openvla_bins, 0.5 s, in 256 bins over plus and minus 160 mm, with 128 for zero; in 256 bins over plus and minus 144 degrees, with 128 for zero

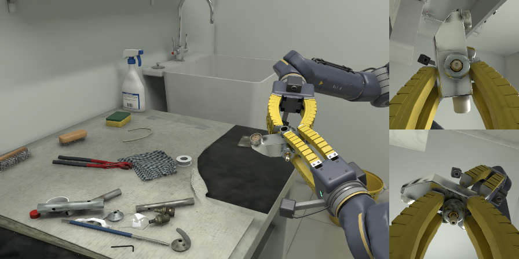R 192 10 729, -23 66 -71, 97 13 -20, 27. L 203 27 708, -27 -54 80, -35 -72 -60, 38. Camera 493, 1 -93 -36

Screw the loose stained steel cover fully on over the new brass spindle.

128 128 128 129 123 133 1 128 128 128 128 128 128 65
